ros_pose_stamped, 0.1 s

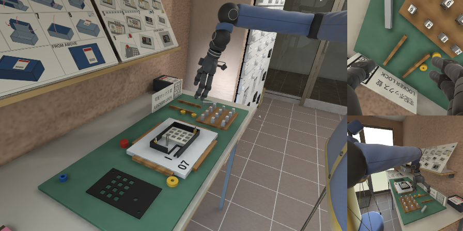R 682 -497 126, 29 0 -96, -53 83 -16, 108, tips 0 -70 177, 15 61 178, -15 61 178. Base. Camera 289 493 522, 41 -79 -46, -87 -49 6
pose: {position: {x: 0.6816, y: -0.4974, z: 0.1258}, orientation: {x: -0.289, y: 0.946, z: -0.042, w: 0.142}}
gripper: {position: 0.1077}
thumb: {thumb_x: 0.0000, thumb_y: -0.0696, thumb_z: 0.1767}
index: {index_x: 0.0152, index_y: 0.0606, index_z: 0.1780}
middle: {middle_x: -0.0152, middle_y: 0.0606, middle_z: 0.1780}
base: {forward: 0.0000, left: 0.0000, turn_left: 0.000}

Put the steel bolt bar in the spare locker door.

pose: {position: {x: 0.6767, y: -0.5102, z: 0.1249}, orientation: {x: -0.302, y: 0.945, z: -0.036, w: 0.121}}
gripper: {position: 0.0899}
thumb: {thumb_x: 0.0000, thumb_y: -0.0616, thumb_z: 0.1767}
index: {index_x: 0.0152, index_y: 0.0486, index_z: 0.1780}
middle: {middle_x: -0.0152, middle_y: 0.0486, middle_z: 0.1780}
base: {forward: 0.0000, left: 0.0002, turn_left: 0.000}
